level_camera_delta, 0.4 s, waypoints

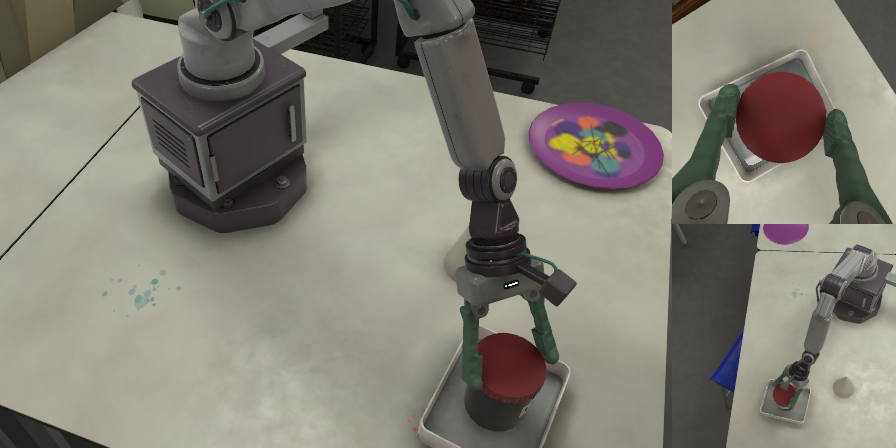R 196 662 388, 18 84 -51, -94 0 -33, 82. Camera 782, 0 74 67, 100 0 0

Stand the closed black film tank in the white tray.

R500514500500500500490
